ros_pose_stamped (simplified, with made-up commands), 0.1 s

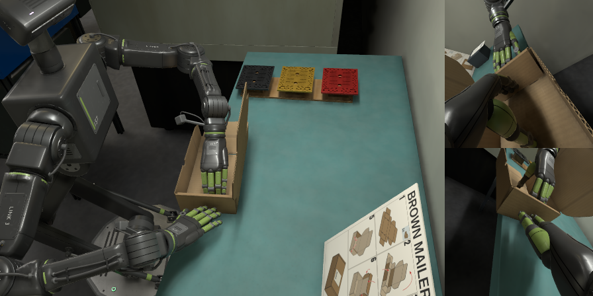R 373 -329 848, 8 13 -99, 53 84 15, 28, tips 56 104 74, 26 142 98, 4 152 104, -18 145 97, -40 123 85. L 424 -151 877, -1 -12 -99, 6 99 -12, 96, tips 15 12 123, 21 -102 124, 3 -102 126, -13 -105 122, -28 -103 103. Base. Camera 579 -836 1690, -11 71 -69, 99 5 -11
right_pose: {position: {x: 0.3734, y: -0.3293, z: 0.8478}, orientation: {x: 0.276, y: 0.958, z: 0.072, w: 0.019}}
right_gripper: {position: 0.0284}
right_thumb: {thumb_x: 0.0556, thumb_y: 0.1038, thumb_z: 0.0745}
right_index: {index_x: 0.0258, index_y: 0.1424, index_z: 0.0980}
right_middle: {middle_x: 0.0042, middle_y: 0.1520, middle_z: 0.1042}
right_ring: {ring_x: -0.0178, ring_y: 0.1446, ring_z: 0.0975}
right_little: {little_x: -0.0399, little_y: 0.1229, little_z: 0.0849}
left_pose: {position: {x: 0.4242, y: -0.1510, z: 0.8772}, orientation: {x: -0.031, y: -0.998, z: 0.059, w: 0.004}}
left_gripper: {position: 0.0960}
left_thumb: {thumb_x: 0.0151, thumb_y: 0.0119, thumb_z: 0.1228}
left_index: {index_x: 0.0208, index_y: -0.1023, index_z: 0.1244}
left_middle: {middle_x: 0.0034, middle_y: -0.1024, middle_z: 0.1264}
left_ring: {ring_x: -0.0126, ring_y: -0.1054, ring_z: 0.1224}
left_little: {little_x: -0.0277, little_y: -0.1034, little_z: 0.1028}
base: {forward: 0.0000, left: 0.0000, turn_left: 0.000}

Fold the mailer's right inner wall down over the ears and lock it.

right_pose: {position: {x: 0.3741, y: -0.3261, z: 0.8475}, orientation: {x: 0.267, y: 0.961, z: 0.071, w: 0.018}}
right_gripper: {position: 0.0304}
right_thumb: {thumb_x: 0.0556, thumb_y: 0.1037, thumb_z: 0.0746}
right_index: {index_x: 0.0277, index_y: 0.1444, index_z: 0.0955}
right_middle: {middle_x: 0.0052, middle_y: 0.1540, middle_z: 0.1012}
right_ring: {ring_x: -0.0183, ring_y: 0.1454, ring_z: 0.0966}
right_little: {little_x: -0.0403, little_y: 0.1229, little_z: 0.0846}
left_pose: {position: {x: 0.4215, y: -0.1640, z: 0.8724}, orientation: {x: -0.027, y: -0.998, z: 0.056, w: 0.005}}
left_index: {index_x: 0.0208, index_y: -0.0993, index_z: 0.1254}
left_middle: {middle_x: 0.0033, middle_y: -0.1094, middle_z: 0.1244}
left_ring: {ring_x: -0.0124, ring_y: -0.1072, ring_z: 0.1219}
left_little: {little_x: -0.0279, little_y: -0.1049, little_z: 0.1023}
